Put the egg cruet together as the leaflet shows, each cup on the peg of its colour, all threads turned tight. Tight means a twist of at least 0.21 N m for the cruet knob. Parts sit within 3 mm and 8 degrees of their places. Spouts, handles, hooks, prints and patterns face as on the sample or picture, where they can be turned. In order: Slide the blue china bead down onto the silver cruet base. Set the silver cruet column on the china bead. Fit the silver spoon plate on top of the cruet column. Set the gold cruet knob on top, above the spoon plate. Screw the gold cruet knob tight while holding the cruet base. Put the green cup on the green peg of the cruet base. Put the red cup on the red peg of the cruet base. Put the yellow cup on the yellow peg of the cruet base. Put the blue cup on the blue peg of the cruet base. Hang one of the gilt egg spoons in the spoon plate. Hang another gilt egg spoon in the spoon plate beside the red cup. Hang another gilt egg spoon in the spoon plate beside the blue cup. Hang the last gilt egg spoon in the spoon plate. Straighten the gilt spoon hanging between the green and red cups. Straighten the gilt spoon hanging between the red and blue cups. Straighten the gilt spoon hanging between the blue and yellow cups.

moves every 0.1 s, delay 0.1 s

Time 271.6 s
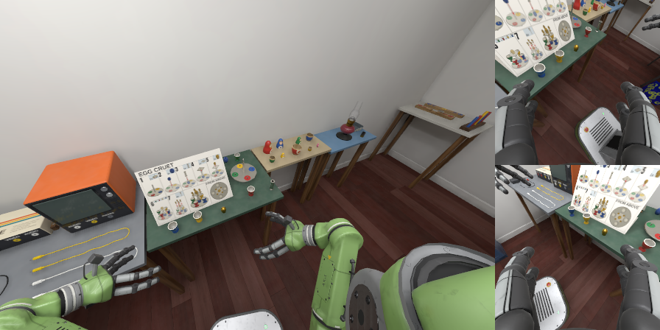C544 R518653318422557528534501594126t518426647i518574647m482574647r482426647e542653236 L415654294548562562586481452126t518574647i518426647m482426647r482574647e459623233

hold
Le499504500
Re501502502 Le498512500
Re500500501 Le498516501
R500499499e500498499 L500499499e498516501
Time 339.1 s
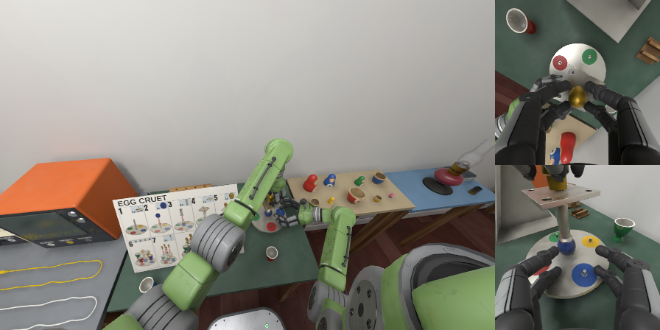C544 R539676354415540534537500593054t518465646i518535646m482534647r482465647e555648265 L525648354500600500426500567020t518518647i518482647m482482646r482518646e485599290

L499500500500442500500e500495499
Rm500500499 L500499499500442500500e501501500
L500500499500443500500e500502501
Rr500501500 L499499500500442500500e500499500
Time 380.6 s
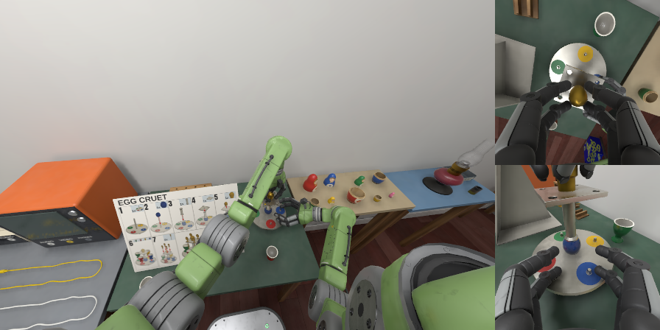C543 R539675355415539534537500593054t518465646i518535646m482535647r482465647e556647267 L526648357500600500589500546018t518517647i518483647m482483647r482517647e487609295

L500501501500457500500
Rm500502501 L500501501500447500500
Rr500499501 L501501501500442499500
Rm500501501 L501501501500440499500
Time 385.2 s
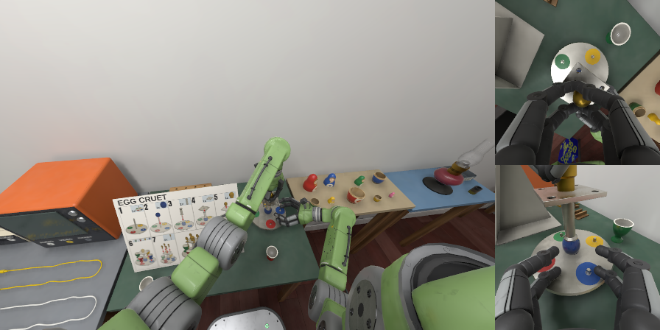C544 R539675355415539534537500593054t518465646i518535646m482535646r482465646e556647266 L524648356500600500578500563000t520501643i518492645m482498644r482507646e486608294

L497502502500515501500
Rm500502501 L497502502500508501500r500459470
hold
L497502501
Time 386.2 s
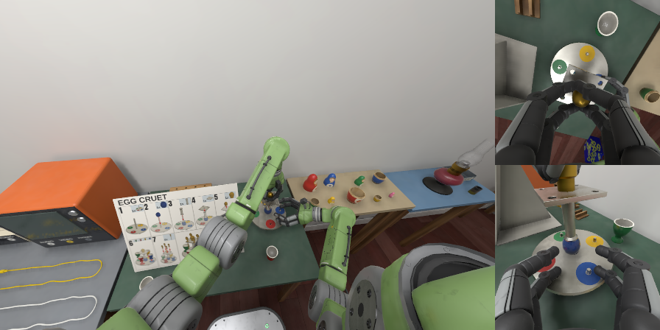C543 R539675355415539534537500593054t518465646i518535646m482535647r482465647e556647267 L524648357500600500590500544000t521502643i518492645m482497644r482507646e486609295

L504501504t499531504m500474503r500526501
L504501504500499500500t498521502r500524502
Rr500498500 L502501502500495500500t499507500i500494500r500508500
L501500501500489500500t499499500r500500501
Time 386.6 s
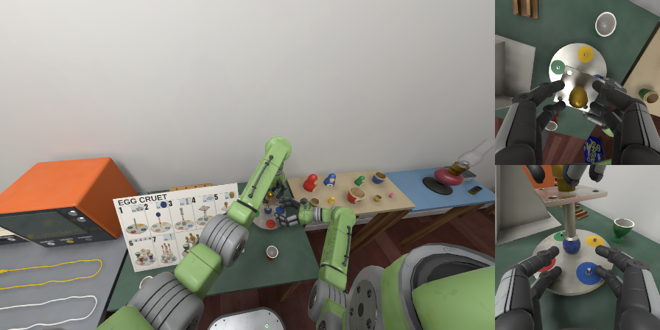C544 R539675355415539534537500593054t518465646i518535646m482535647r482465647e556647266 L525648358500600500590500544045t519532647i518471647m482472647r482532646e487608295

L499500500500483500500r500496500
L498500501500477500500r500497500
Rm500503500 L496500501500471500500t500499500
L495499502500466500500
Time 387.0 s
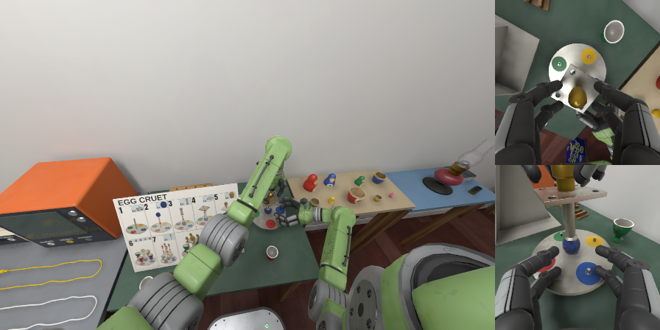C543 R539675355415539535538500593054t518465646i518535646m482535647r482465647e556647266 L525648358500600500577500564047t518532647i518469647m482469646r482532647e487607295

L493499502500465500500
Rr500499501 L492499502499467500500
L493499502499474500500
L496499502500482500500
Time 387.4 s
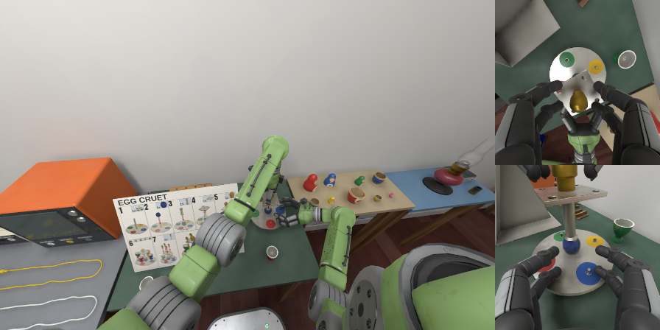C544 R539675355415539534537500593054t518465646i518535646m482535646r482465646e556647266 L523648358500600500538500593046t518531647i518469647m482469646r482531647e485605295

L498500501500491500500
Rm500502501 L499501501500497500500
hold
hold
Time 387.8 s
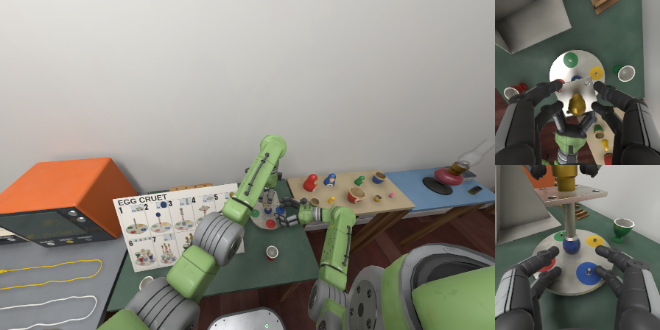C544 R539675355414539534537500593054t518465646i518535646m482535646r482465646e556647266 L521647359500600500521500598046t518531647i518469647m482469646r482531647e484604295

L501500500
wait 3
Lt500495500i500505500m500505500r500495500
hold
Lt500495500i500505500m500505500r500495500
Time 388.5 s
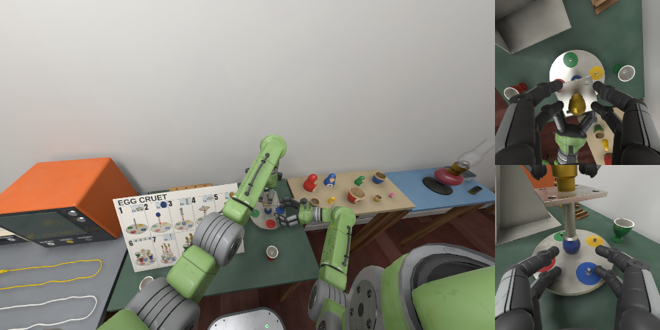C544 R539675355415539534537500593054t518465646i518535646m482535647r482465647e556647266 L521647359500600500521500598042t518529647i518471647m482471646r482529647e484604294

Lt500495500i500505500m500505500r500495500
Lt500495500i500505500m500505500r500495500
Lt500495500i500505500m500505500r500495500
Lt500495500i500505500m500505500r500495500
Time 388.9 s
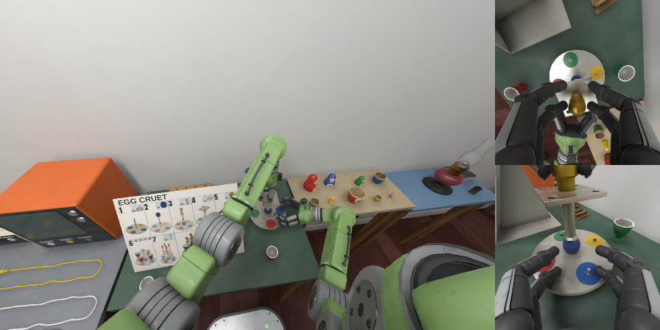C544 R539675355415539534537500593054t518465646i518535646m482535647r482465647e556647266 L521647359500600500521500598029t518522647i518477647m482477646r482523647e484604294

Lt500495500i500505500m500505500r500495500
Lt500495500i500505500m500499500r500499500
Lt500495500i500505500m500499500r500501500
Lt500495500i500505500
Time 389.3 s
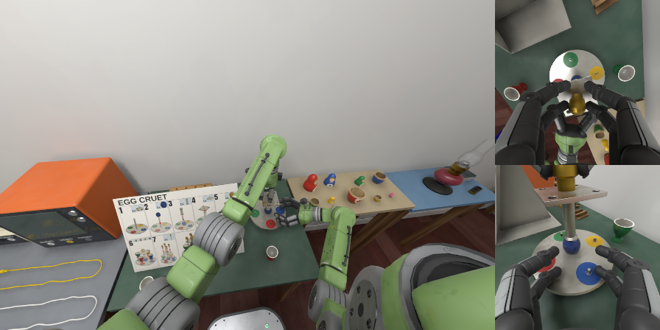C544 R539675355415539534537500593054t518465646i518535646m482535647r482465647e556647266 L521647359500600500521500598018t518516647i518483647m482478647r482521647e484604294

Lt500495500i500505500
Lt500495500i500505500r500499500
Lt500495500i500505500
Lt500495500i500505500
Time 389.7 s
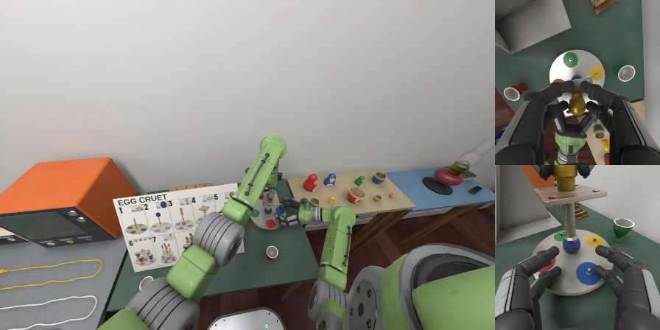C544 R539675355415539534537500593054t518465646i518535646m482535647r482465647e556647266 L521647359500600500521500598006t518510647i518488647m482478647r482522647e484604294

Lt500495500i500505500
Li500506500
Lt500494497i500510495m500512496r500488496
Lt500484491i500524486m500527489r500473489
Lt500490494i500516491m500518493r500481493
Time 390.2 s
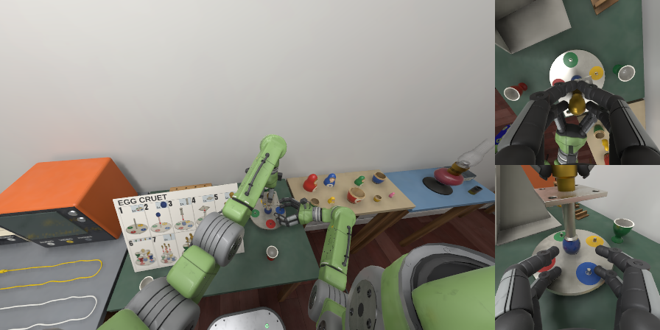C544 R539675355415539534537500593054t518465646i518535646m482535647r482465647e556647266 L521647359500600500521500598000t518505646i518494647m482480646r482520647e484604294

Lt500498498i500504497m500507498r500493498
Lt500500499i500501499m500504499r500496499
Lt500500499
hold
Li500502499
hold
hold
hold
hold
Lt500498500i500503499
hold
Lt500497500
hold
hold
Lt500498499
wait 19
Rm500503501
hold
hold
hold
hold
hold
hold
hold
hold
hold
hold
hold
hold
hold
hold
hold
hold
L500500501500502500500
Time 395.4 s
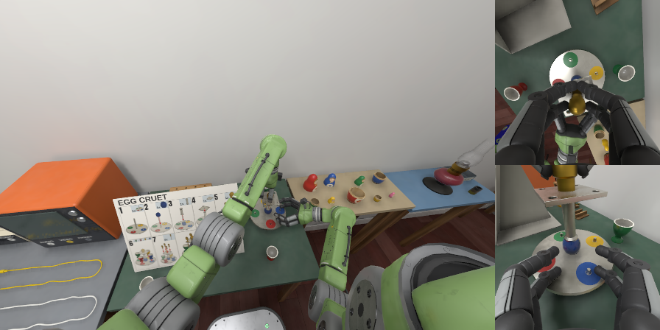C544 R539675355415539534537500593054t518465646i518535646m482535647r482465647e556647266 L521647359500600500521500598000t518506646i518493646m482479647r482520647e484604294

L500500501500505500500
L500501502500508500500
L500501502500510500500
L500500502500511500500
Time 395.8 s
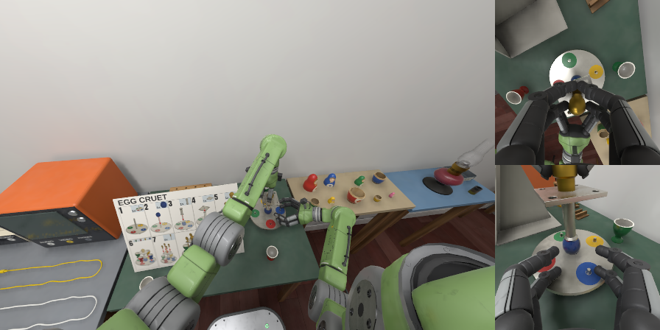C544 R539675355415539534537500593054t518465646i518535646m482535647r482465647e556647266 L522647359500600500530500596000t518506646i518493646m482479647r482520647e484604295

L501500503500512500500
L501501503500512500500
L501500502500512500500
L501500502500512500500
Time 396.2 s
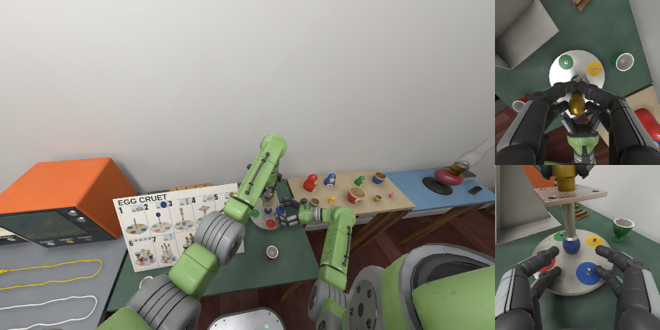C543 R539675355415539534537500593054t518465646i518535646m482535647r482465647e556647266 L522647360500600500545500589000t518506646i518493646m482479647r482520647e485605296

L501501502500512500500
Rm500503500 L501500502500509500500
L500500502500505500500
L500501501500503500500
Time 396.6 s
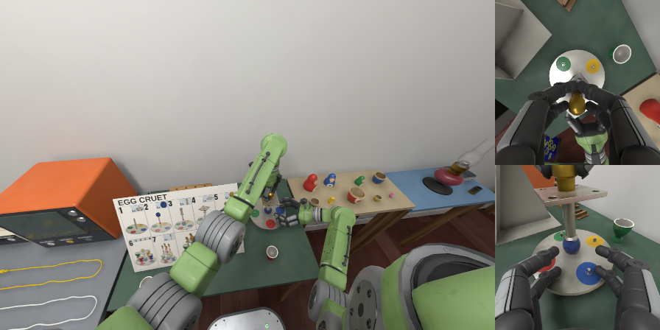C543 R539675355415539534537500593054t518465646i518535646m482535647r482465647e556647266 L522647360500600500558500581000t518506646i518493646m482479647r482520647e485605296

L500501501500503500500
L500501501500503500500
L501500501500503500500
Rm500502501 L501500501500504500500
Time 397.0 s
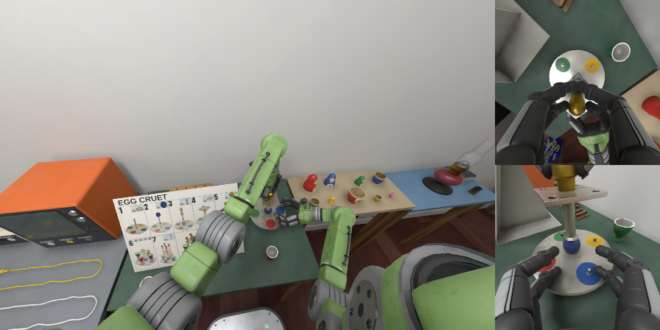C544 R539675355414539534537500593054t518465646i518535646m482535646r482465647e556647267 L522647360500600500561500579000t518506646i518493646m482479647r482520647e485605296

L501500501500505500500
hold
L500501501
hold
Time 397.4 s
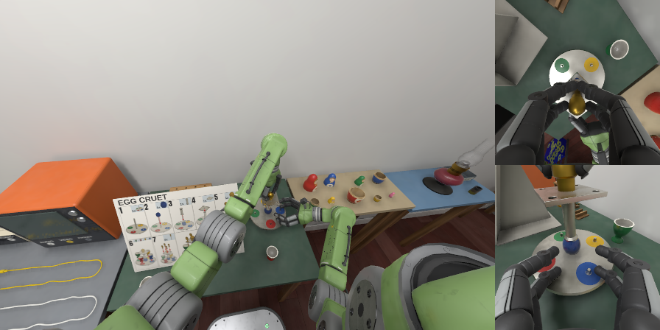C544 R539675355414539534537500593054t518465646i518535646m482535646r482465647e556647267 L522647361500600500565500576000t518506646i518493646m482479647r482520647e485605296

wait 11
L500500501500501500500
hold
hold
hold
hold
hold
hold
Rr500498500
hold
hold
Rm500502501
hold
Rr500499501
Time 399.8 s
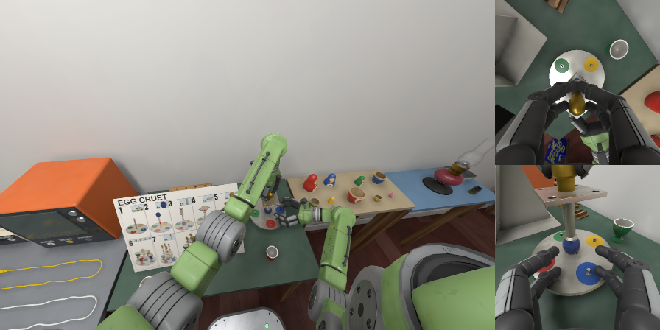C544 R539675355415539535537500593054t518465646i518535646m482535647r482465646e556647266 L522647361500600500566500575000t518506646i518493646m482479647r482520647e485605296

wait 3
Lt500499499
Lt500505500i500496500m500502499r500498499
Lt500515501i500487501m500498500r500503500
Lt500519501i500482501m500495500r500506500
hold
Rr500499501 Li500491500
